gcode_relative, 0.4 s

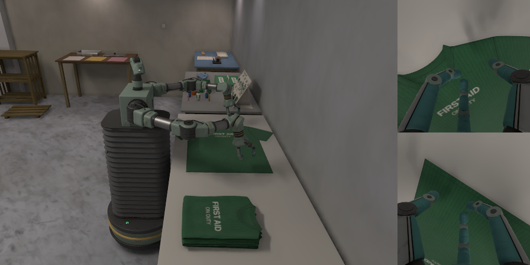R 692 -313 100, 26 0 -97, -97 0 -26, 43, tips 0 -60 147, 12 7 147, -12 7 147. L 690 315 100, 26 0 -97, 97 0 26, 42, tips 0 60 147, 12 -7 147, -12 -7 147. Base. Camera 393 -1780 983, 2 90 -44, 100 -1 2

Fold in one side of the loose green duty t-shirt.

T1 G91 G1 X12.4 Y-0.4 Z-16.9 A0.0 B0.0 C0.0 S42.9
T2 G91 G1 X12.2 Y0.2 Z-16.7 A0.0 B0.0 C0.0 S42.0
